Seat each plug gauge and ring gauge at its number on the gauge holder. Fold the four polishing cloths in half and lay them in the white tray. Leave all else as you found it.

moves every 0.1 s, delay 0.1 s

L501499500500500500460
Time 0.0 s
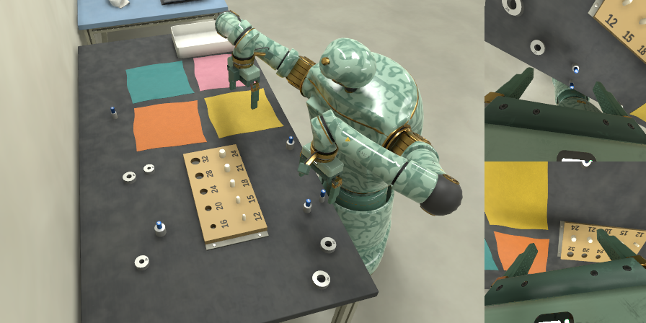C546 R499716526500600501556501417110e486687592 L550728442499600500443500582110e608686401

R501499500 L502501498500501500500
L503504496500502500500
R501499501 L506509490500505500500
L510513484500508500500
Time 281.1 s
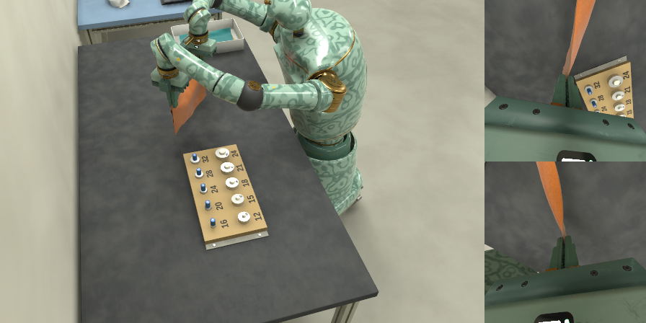C546 R462732585501600500408501540003e469691656 L441729535499600500592501461002e504700509

R529495496500513500500 L507494508500513500500
R529495495500513500500 L507494508500513500500
R529495495500514499500 L507494509500513499500
R528494495500514499500 L507494509500513499500
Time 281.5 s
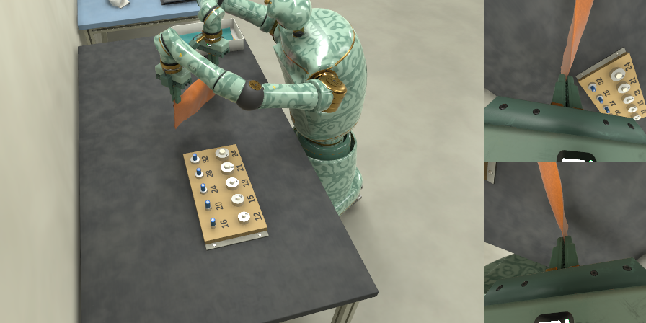C546 R474729583500600500417500556003e469691654 L443727538499600500583501444002e504700509

R528494494500514500500 L508494510500514500500e504492499
R528494493500513500500 L509494510501514500500
R527495493500513500500 L509494510501513500500
R525495493500513499500 L509495510500512500500e504492499
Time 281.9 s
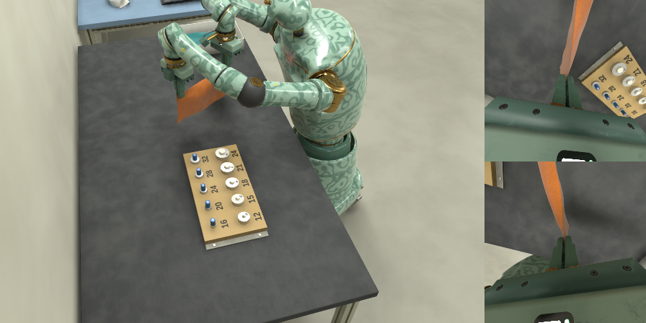C546 R485727580500600499430501571003e470690650 L446725542500600501570500429002e505697509

R521495494500511499500 L508496509500511500500
R517496495500509500500 L507495508500509500500
R512498496500506500500 L505497506500506500500
R507499498 L503498504500504500500
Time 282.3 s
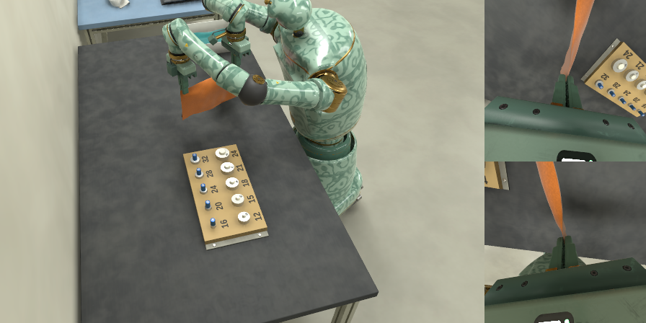C546 R493726578500600499442501581003e471690645 L449723545500600500559500419002e506695509

R504499500500502499500
R502499500500501500500
hold
hold
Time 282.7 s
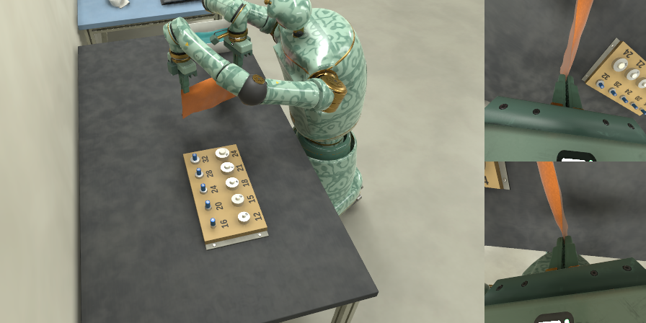C546 R495725577501600500443501582003e471690644 L450723546500600500557500418002e506695509

hold
hold
hold
hold
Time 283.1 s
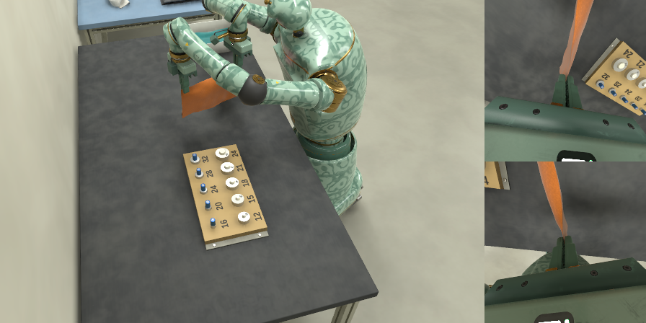C546 R495725577501600500443501582003e471689643 L450723546500600500557500418002e506695509

B500499500
B499494496
B498484490
B497472482
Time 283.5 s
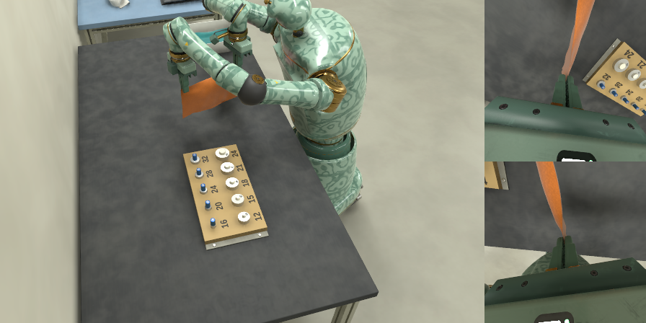C546 R494725579501600500444500583003e471689645 L449723548500600501557501418002e505695510

B497460476
B495452470
B494445466
B493439462
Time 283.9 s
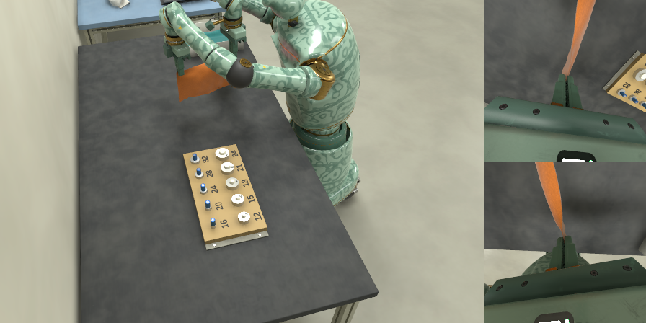C546 R489726604501600500450501587003e472689668 L442723576500600501550500414002e497695531

B493435460
B492434458
B492435459
B493437461
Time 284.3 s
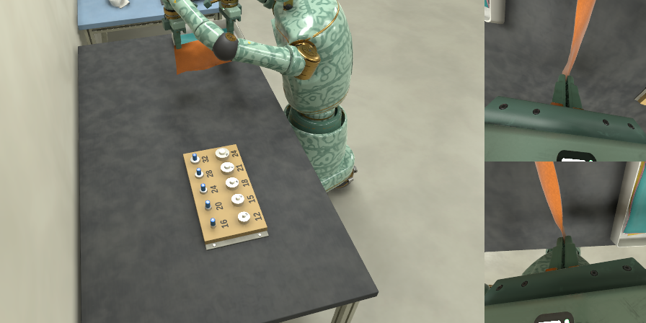C546 R486725644501600499461501592003e476690708 L436723622500600500540500408002e485695569

B493442464
B494449468
B495458473
B497467479
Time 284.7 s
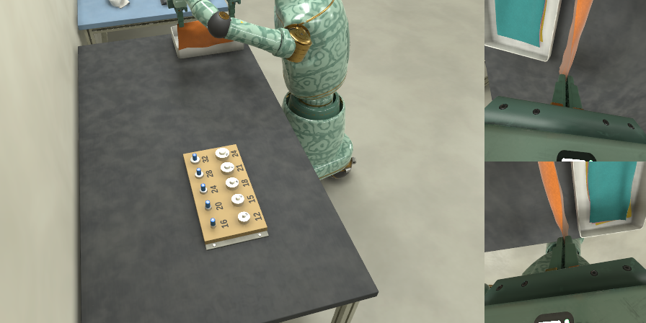C546 R488725678500600499470501595003e484690744 L435723661500600500530500405002e478695605

B498478486
B499489493
hold
hold
